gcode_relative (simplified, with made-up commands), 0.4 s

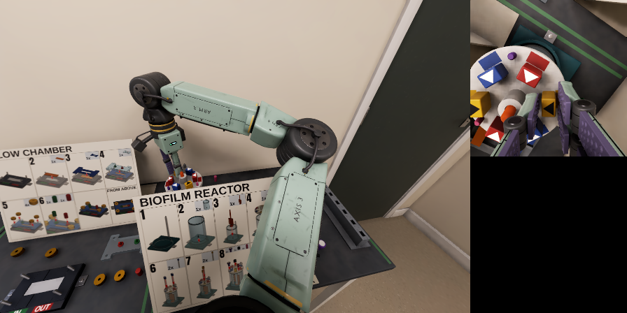R 631 187 201, 0 0 -100, 75 66 0, 19. Base. Camera 243 0 542, 80 0 -60, 0 -100 0

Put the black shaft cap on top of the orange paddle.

G91 G1 X-0.2 Y-2.2 Z41.1
